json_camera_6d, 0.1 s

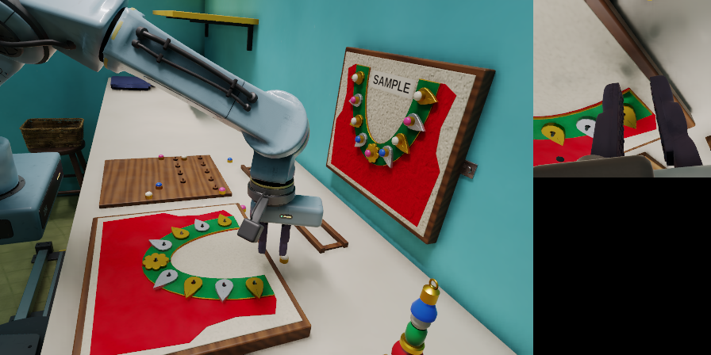R 0 107 540, -7 90 43, 99 10 -3, 21. Base. Camera 385, 8 -91 -41
{"arm": {"position": [0.000, 0.107, 0.540], "rotation": [0.070, -0.421, 0.904, 0.995, 0.096, -0.032], "gripper": 0.021}, "base": [0.000, 0.000, 0.000]}

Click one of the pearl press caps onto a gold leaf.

{"arm": {"position": [0.019, 0.098, 0.573], "rotation": [0.068, -0.414, 0.908, 0.995, 0.094, -0.031], "gripper": 0.021}, "base": [0.000, 0.000, 0.000]}
